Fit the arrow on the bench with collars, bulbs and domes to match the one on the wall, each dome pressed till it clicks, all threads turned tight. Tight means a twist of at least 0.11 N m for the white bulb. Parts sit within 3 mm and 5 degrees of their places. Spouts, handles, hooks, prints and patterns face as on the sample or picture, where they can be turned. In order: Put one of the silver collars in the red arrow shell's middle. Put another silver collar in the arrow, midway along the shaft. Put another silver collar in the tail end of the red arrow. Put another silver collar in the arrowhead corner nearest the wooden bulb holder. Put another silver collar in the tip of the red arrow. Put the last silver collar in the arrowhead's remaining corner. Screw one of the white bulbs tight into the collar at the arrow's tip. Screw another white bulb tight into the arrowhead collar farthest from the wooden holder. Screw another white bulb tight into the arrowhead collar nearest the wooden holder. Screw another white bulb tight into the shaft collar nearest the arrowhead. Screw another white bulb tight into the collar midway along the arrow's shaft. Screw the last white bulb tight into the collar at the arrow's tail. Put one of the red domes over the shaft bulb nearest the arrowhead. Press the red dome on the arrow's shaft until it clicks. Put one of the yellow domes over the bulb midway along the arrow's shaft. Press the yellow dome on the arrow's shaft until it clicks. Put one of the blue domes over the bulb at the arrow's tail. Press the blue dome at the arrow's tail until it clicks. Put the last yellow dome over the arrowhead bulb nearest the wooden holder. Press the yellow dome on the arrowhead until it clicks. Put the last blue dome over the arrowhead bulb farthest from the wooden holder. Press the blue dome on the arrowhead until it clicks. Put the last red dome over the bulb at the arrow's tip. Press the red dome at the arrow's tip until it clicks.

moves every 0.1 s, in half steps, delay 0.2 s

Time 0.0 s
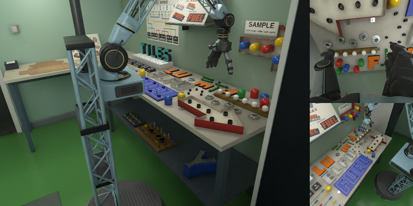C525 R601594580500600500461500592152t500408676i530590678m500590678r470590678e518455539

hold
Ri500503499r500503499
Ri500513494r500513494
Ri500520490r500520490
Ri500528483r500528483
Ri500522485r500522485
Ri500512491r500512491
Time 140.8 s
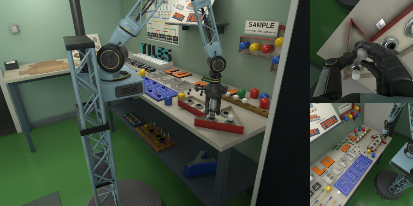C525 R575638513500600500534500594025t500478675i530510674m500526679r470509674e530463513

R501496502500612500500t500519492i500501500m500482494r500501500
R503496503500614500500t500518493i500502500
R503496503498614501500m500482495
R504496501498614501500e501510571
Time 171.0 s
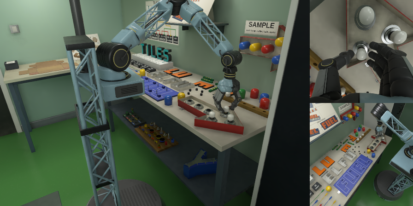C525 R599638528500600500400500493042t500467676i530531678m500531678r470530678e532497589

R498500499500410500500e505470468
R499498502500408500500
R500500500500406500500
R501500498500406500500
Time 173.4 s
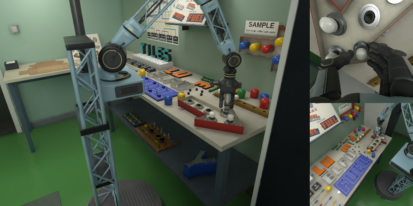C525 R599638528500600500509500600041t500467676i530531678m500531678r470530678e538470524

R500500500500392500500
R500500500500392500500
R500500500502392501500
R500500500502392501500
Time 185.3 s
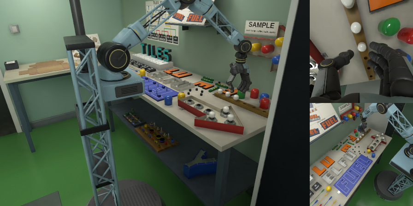C525 R631632580499600499597501525043t500466676i530531678m500532678r470531678e541492570

R500506500502500499500
hold
hold
hold
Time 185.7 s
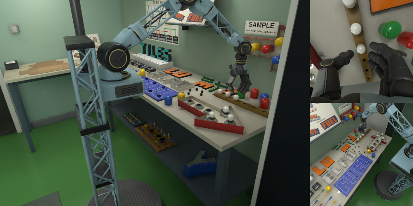C525 R631634580500600500596500527043t500466676i530531678m500532678r470531678e542492569

R500500500
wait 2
R501516498
R499532498
R498540499
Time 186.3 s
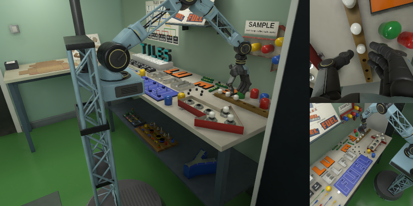C525 R631634580500600500596500527043t500466676i530531678m500532678r470531678e542492569

R500532500
R500524500
R500518500
R500510500
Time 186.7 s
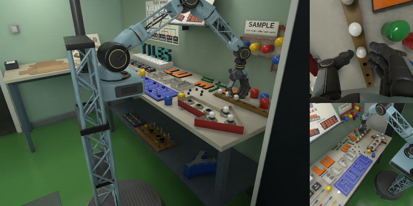C525 R631642580500600500596500527043t500466676i530531678m500532678r470531678e545497570

hold
hold
hold
Rt500502500i500499500m500498500r500498500
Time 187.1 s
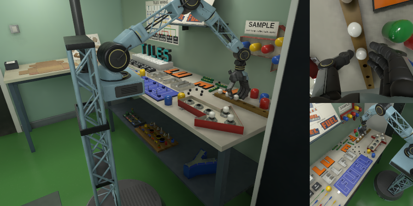C525 R631643580500600500596500527043t500466676i530531678m500532678r470531678e545498570

Rt500505500i500496500m500494500r500495500
Rt500508500
Rt500505500i500496500m500494500r500495500
Rt500505500i500496500m500495500r500495500
Rt500504500i500496500m500496500
Rt500499500i500496500m500499499
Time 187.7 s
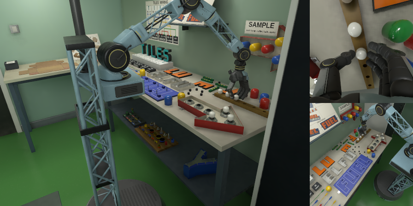C525 R631643580500600500596500527030t500472676i530527678m500526678r470526678e545498570

Rt500504499i500499500m500497499
Rt500508497i500498499m500494498r500497499
Rt500513496i500497499m500492498r500496498
R500498500
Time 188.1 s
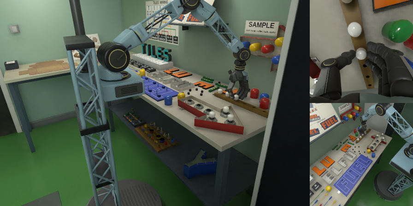C525 R631643580500600500596500527029t500472676i530523678m500525678r470523678e545498570

R500488500i500496499m500490497r500496499
R498476499m500487496
R493454494500490500500
R483438487498476499500
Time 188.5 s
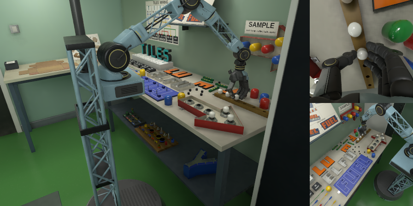C525 R631641580500600500596500527026t500477675i530520677m500527679r470518676e544496570

R468438475500454500500t500508498
R454452465499432502500t500507498e475436456
R446472456499416502500
R438488454499410502500t500506498i500501500m500490497r500501500
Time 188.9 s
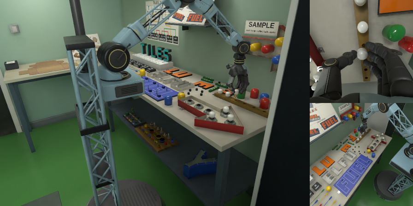C525 R626630577501600500587499549026t500477675i530519676m500526679r470517676e539484563

R436498453499408502500t500505499r500501501
R437498451500406500500i500501501
R437500451500406500500m500488497
R437500451499406502500
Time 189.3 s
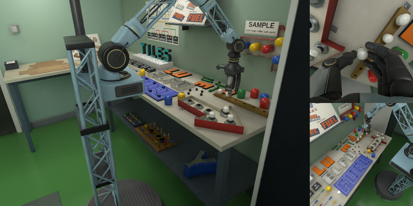C525 R614628567500600500538500593027t500476675i530519676m500526679r470518677e536473549

R436500453499406502500t500505499m500491498
R436500453499406502500t500504499i500501500r500501500e483470435
R437498451499406502500t500503499i500502500m500492498r500502500e482474437
R438498454499406502500t500502499m500493498
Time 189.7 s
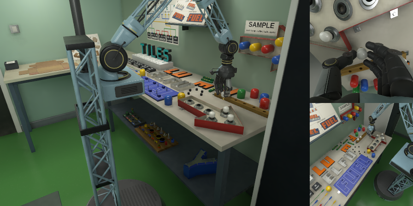C525 R602628558501600500478500598027t500476676i530520677m500526679r470518677e533468537

R437500451499406502500
R437500451500408500500m500492497
R441500457500414500500t500506498i500499500m500491497r500499500
R448502463499422502500t500508498i500498500m500490498r500498500
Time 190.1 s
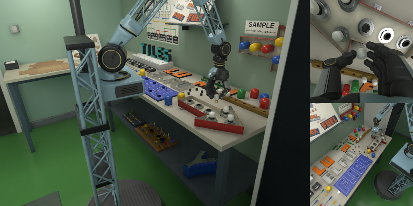C525 R587628546500600500416500554028t500475676i530522677m500525679r470520677e528461520

R462506471499442502500t500510497i500497499m500490497r500497499
R476506481501464502500
R488506492500484500500t500507498i500499500m500490498r500499500
R495508496500496500500t500505499i500501501m500491498r500501501
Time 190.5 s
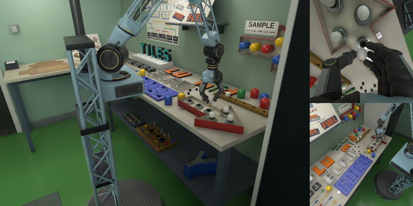C525 R578628540501600500400501509027t500476676i530520677m500525679r470518677e526459512

R500506500t500504499
R502504501t500503499i500502500m500492497r500502500
Rt500502499i500502500m500492498r500502500
Rm500493498
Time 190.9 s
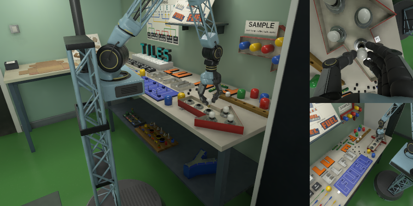C525 R576630539500600500400500502027t500476676i530520677m500526679r470518677e526460511

hold
Rt500505499i500499500m500492498r500499500
Rt500507498m500491497
Rt500508498i500498500r500498500
R500502500t500507498i500499500r500499500
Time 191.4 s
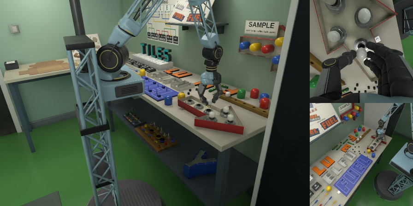C525 R576630539500600500400500502027t500475676i530521677m500525679r470519677e527460511

R498508499t500505498m500492498
R496516499t500504499i500501500m500492498r500501500
R498520499t500503499m500493498
R500520500t500502499i500502500r500502500
R500516500
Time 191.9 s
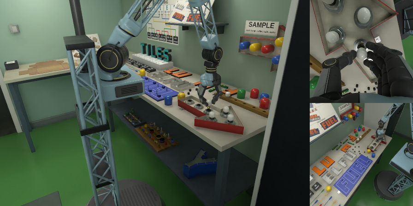C525 R576632538500600500400500502027t500475676i530520677m500525679r470519677e528461511

R500512500t500503499m500492498
R501510498t500506499i500499500m500491498r500499500
R502508499500502500500t500510497i500497499m500490497r500497499
R501506498500516500500
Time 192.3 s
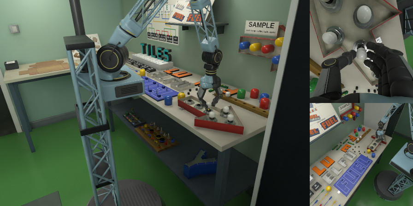C525 R576636539500600500400500502027t500474676i530522677m500524679r470520677e531463512

R498504499500532500500
R498504499500556500500t500508498m500491498
R498504499499578502500t500507498m500492498e497496547
R498504499499596502500i500500501r500500501
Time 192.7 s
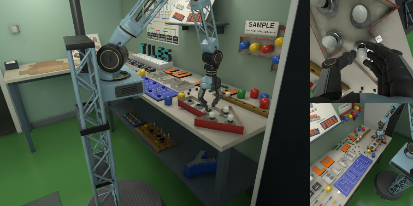C525 R576636538500600500403500525026t500475676i530519676m500524678r470518676e531463515

R498504499498606499500i500501501r500501501
R498502499498612499500t500506498
R498502499500614500500m500492498
R498504499500612500500t500505499i500501500m500493498r500501500
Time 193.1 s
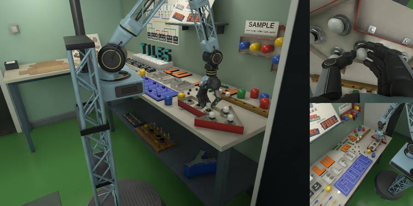C525 R576636538500600500445500584027t500475676i530520677m500525678r470518677e529462526

R498502499500612500500
R498502499500614500500t500504499
R500502500500614500500
R500502500498612499500e493508564
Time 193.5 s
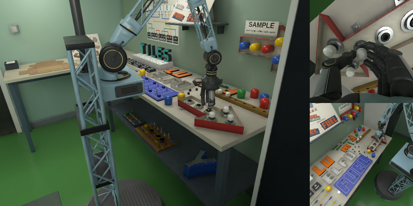C525 R576636538500600501514499599027t500475676i530521677m500525678r470519677e528462533

R500502500498612501500t500505499
R500502500500612500500m500492498
R500502500500614500500
R501502498500614500500t500506498e491514564
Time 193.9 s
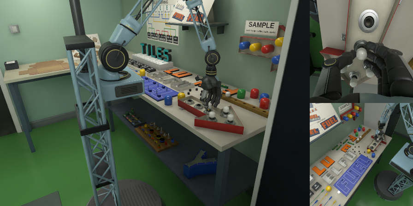C525 R576636539500600500582500558027t500474676i530521677m500525678r470519677e527463544

R500502500500612500500
R501502498498612499500
R501502498498612499500
R500500500500608500500
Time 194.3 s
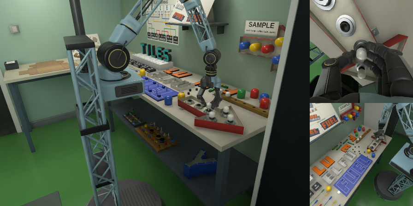C525 R576636538500600500595500470027t500474676i530521677m500524678r470519677e524466559

R501500498501604498500t500507498
R501500498498602499500e487526561
R501500498498602499500
R501500498500600500500e490530558
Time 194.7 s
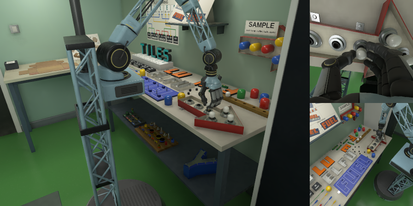C525 R576636539500600500555500416027t500474676i530521677m500524678r470519677e523469567

R501500498501598498500
R501500498498596499500
R501500498498594499500
R501500498500592500500
